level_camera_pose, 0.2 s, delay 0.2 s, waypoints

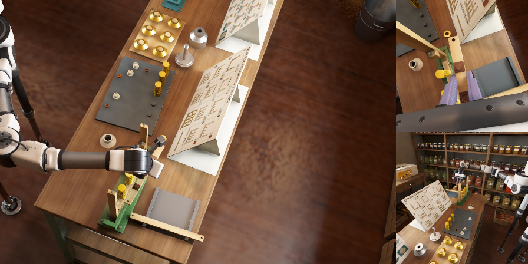R 12 1417 646, 18 91 37, 90 0 -43, 19. Base. Camera 2404, 10 87 48, 99 -12 0
R503854412518591537590500457019 B500500500

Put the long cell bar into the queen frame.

R496855415514591538594501465010
